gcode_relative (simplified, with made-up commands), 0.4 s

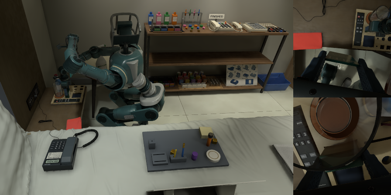R 558 28 459, 1 0 -100, 33 -94 0, 70. L 388 174 809, 24 6 -97, 21 -98 -1, 59. Base. Camera -414 1402 1547, 16 -80 -59, -97 -22 4

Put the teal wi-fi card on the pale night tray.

T1 G91 G1 X0.1 Y0.0 Z-0.7 A-0.2 B0.0 C-0.3 S84.6
T2 G91 G1 X0.0 Y0.0 Z0.0 A0.0 B0.0 C0.0 S56.8
